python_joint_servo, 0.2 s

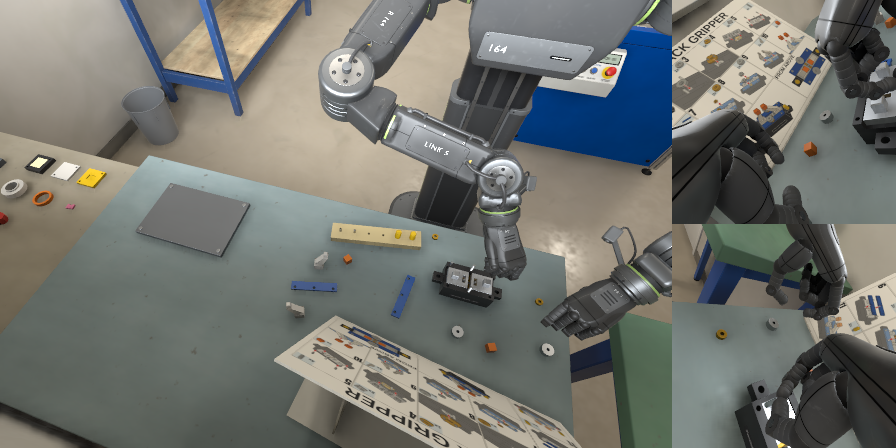R joints 73 24 -97 104 40 -58 59, 489 36 72, -1 0 -100, 82 57 -1, 0, tips 15 32 91, 16 44 92, 6 38 53, -8 35 47, -19 35 43. L joints 78 49 -104 96 75 -19 8, 564 132 79, 12 -18 -97, -68 70 -22, 13, tips 14 -21 91, 14 -58 91, 5 -37 63, -8 -34 55, -18 -33 50. Torso joints 786. Base. Camera 855 -162 677, -52 -17 -84, -30 95 -1
right.servo_j([1.275, 0.424, -1.695, 1.812, 0.699, -1.006, 1.036])
right.gripper.move(0.000)
right.move_thumb(0.015, 0.032, 0.091)
right.move_index(0.016, 0.044, 0.092)
right.move_middle(0.006, 0.038, 0.053)
right.move_ring(-0.008, 0.035, 0.047)
right.move_little(-0.019, 0.035, 0.043)
left.servo_j([1.368, 0.862, -1.816, 1.673, 1.312, -0.324, 0.138])
left.gripper.move(0.013)
left.move_thumb(0.014, -0.021, 0.091)
left.move_index(0.014, -0.058, 0.091)
left.move_middle(0.005, -0.037, 0.063)
left.move_ring(-0.008, -0.034, 0.055)
left.move_little(-0.018, -0.033, 0.050)
torso.move(0.786)
base.move(0.000, 0.000, 0.000)

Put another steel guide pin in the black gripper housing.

right.servo_j([1.233, 0.397, -1.691, 1.780, 0.626, -1.038, 1.114])
right.move_thumb(0.015, 0.036, 0.088)
right.move_index(0.017, 0.039, 0.090)
right.move_middle(0.006, 0.037, 0.053)
right.move_ring(-0.008, 0.034, 0.048)
right.move_little(-0.018, 0.035, 0.043)
left.move_thumb(0.014, -0.021, 0.090)
left.move_index(0.014, -0.057, 0.091)
left.move_little(-0.017, -0.032, 0.050)
